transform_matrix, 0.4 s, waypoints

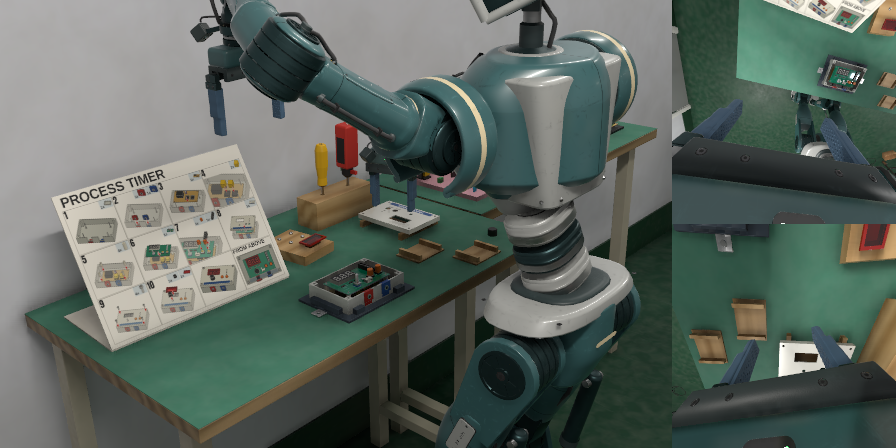R 467 -153 106, 0 1 -100, 96 28 0, 75. L 321 345 438, 0 0 -100, 0 -100 0, 110. Base. Camera -751 1198 818, 67 -64 -38, -71 -71 -4
right matrix: -0.276 0.961 -0.001 0.467 0.961 0.276 0.010 -0.153 0.010 0.002 -1.000 0.106; gripper: 0.075
left matrix: 1.000 0.001 0.000 0.321 0.001 -1.000 -0.001 0.345 0.000 0.001 -1.000 0.438; gripper: 0.110
base: 0.000 0.000 0.000

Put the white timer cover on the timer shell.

right matrix: -0.795 0.606 -0.005 0.498 0.606 0.795 0.000 -0.219 0.004 -0.003 -1.000 0.101
left matrix: 1.000 0.001 0.000 0.321 0.001 -1.000 0.000 0.345 0.000 0.000 -1.000 0.438
